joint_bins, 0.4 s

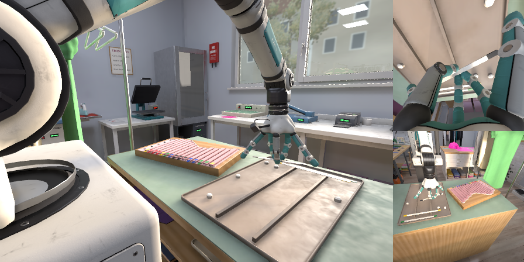R joints -7 47 78 -4 54 -12, 699 66 69, 2 -5 -100, 93 36 0, 10, tips 0 -13 147, 107 -34 134, 8 11 147, -7 10 147, -104 -34 137. Torso joints 706. Base. Camera 100 -234 299, 62 75 -21, 77 -64 -2

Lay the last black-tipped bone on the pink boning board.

109 105 170 128 107 91 0 128 128 128 126 128 130 128 128 128 128 128 128 128 128 128 128 128 128 128
